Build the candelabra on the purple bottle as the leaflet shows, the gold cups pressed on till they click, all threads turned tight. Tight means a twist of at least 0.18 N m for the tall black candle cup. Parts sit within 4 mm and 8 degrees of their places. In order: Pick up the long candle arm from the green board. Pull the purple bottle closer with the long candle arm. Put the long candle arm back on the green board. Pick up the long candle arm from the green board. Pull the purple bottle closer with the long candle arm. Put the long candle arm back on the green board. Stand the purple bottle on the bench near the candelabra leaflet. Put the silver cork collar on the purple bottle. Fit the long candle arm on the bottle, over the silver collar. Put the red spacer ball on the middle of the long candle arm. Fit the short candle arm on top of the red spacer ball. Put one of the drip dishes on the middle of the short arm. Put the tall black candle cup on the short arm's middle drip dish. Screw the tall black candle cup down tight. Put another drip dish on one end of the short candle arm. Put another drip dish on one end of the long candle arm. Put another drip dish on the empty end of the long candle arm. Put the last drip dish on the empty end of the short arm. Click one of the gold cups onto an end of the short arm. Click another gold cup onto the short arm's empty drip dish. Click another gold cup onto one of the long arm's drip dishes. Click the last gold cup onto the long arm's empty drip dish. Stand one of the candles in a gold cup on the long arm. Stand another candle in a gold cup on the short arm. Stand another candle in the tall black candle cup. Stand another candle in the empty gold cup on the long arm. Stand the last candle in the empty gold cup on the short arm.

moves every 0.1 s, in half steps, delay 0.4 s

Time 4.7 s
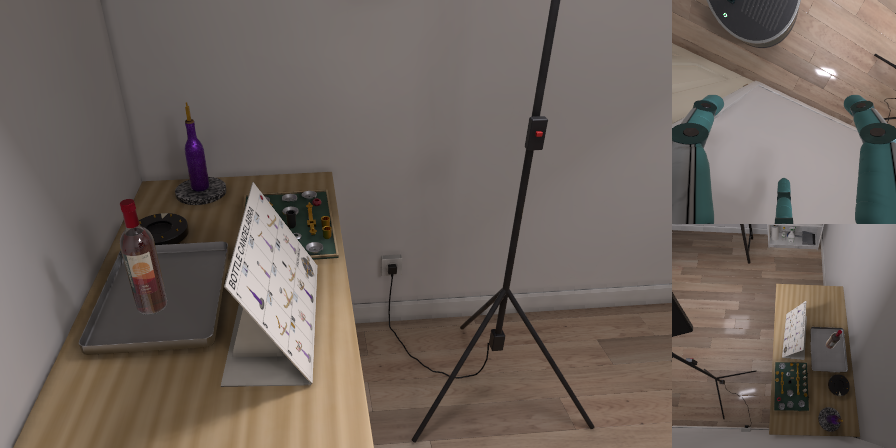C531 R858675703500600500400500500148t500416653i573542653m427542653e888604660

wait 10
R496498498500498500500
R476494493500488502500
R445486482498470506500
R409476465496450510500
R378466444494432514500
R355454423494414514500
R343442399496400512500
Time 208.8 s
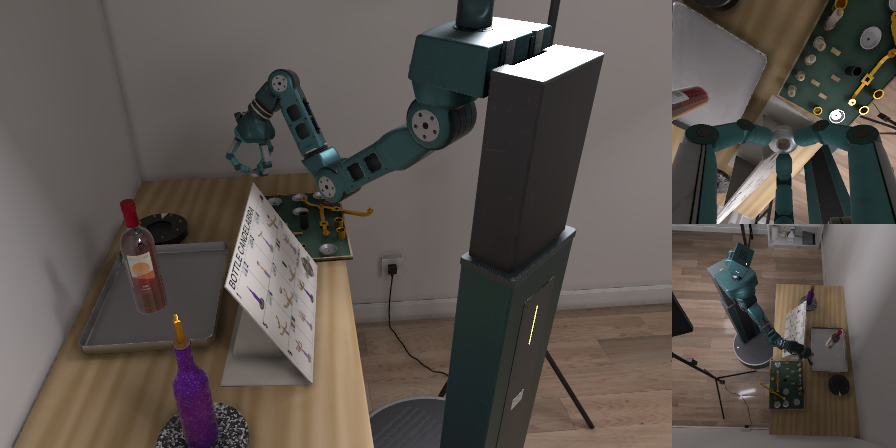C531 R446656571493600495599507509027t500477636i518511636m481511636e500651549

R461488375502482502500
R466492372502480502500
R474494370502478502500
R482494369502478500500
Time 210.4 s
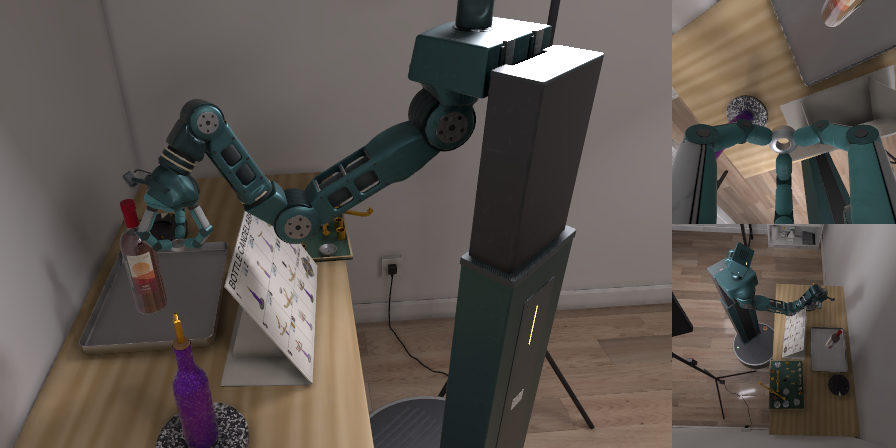C531 R427643467496600497576505565027t500477636i518511636m481511636e479640489

R522482406500478498500i497497498m503497498
R517486426500484500500i497497498m503497498
R513490449500488500500i497497498m503497498
R509492467500492500500i497497498m503497498
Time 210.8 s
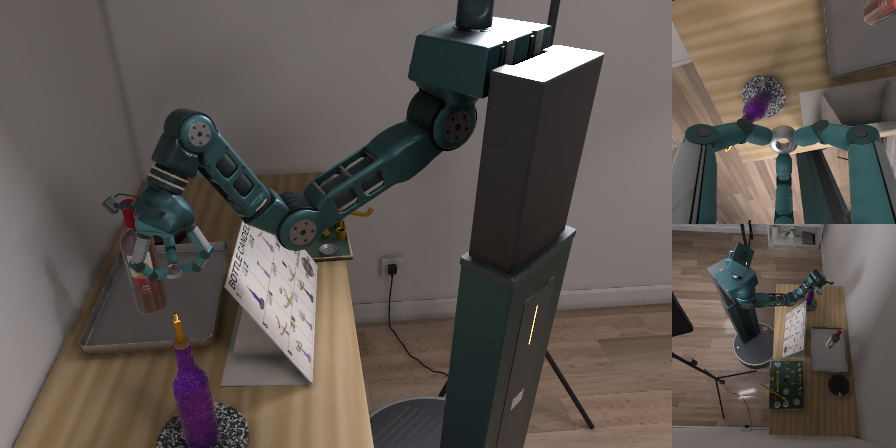C531 R432639440499600499562501578027t500477636i518511636m481511636e481633473

R505496484t500502498i497497498m503497498
R500498496i497497498m503497498
Ri497497498m503497498
Rt500502499i497497498m503497498
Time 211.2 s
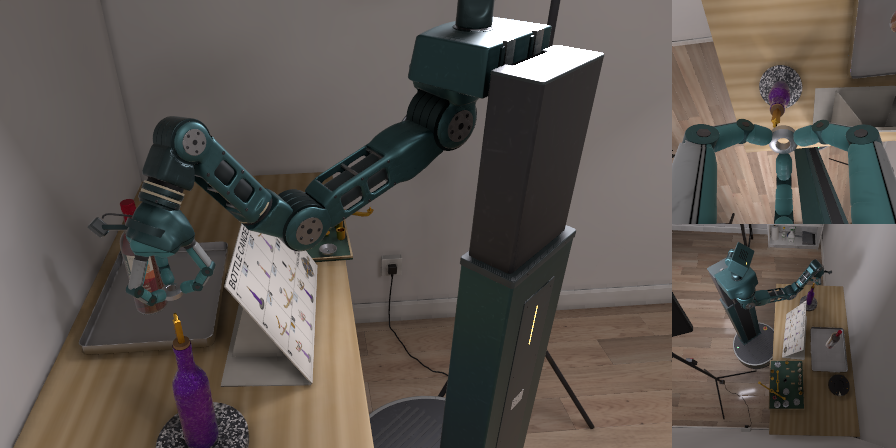C531 R436636424500600500552500586027t500477636i518511636m481511636e483626463

Ri497497498m503497498
Ri497497498m503497498
R500510500i497497498m503497498
R498528500i497497498m503497498
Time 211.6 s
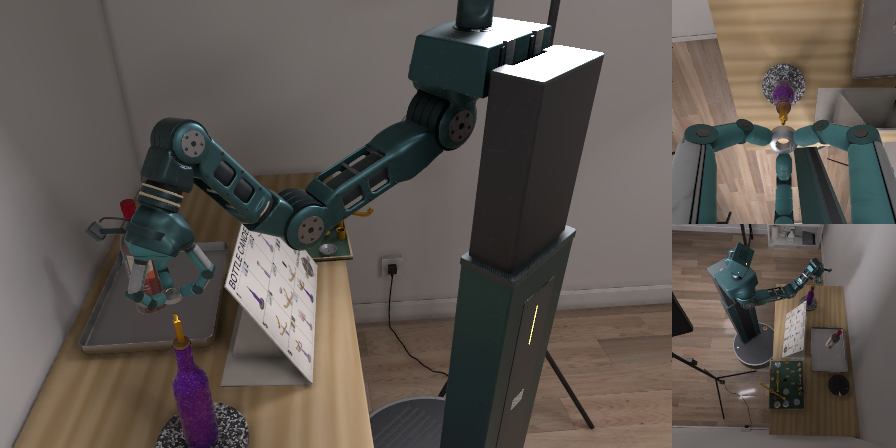C531 R437635422500600500550500587028t500477635i518511636m481511636e484625462

R496544500i497497498m503497498
R496550500i497497498m503497498
R498548500i497497498m503497498
R500540500i497497498m503497498
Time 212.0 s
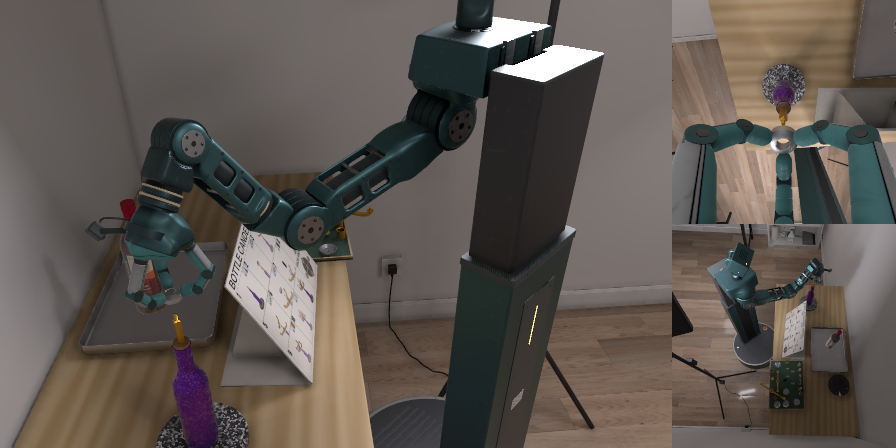C531 R437636422500600500550500587027t500477636i518510636m481511636e484626462

R502534500i498497498m503497498
R500534502i498497499m503497499
R498536500i498497498m503497498
R498532500i498497498m503497498
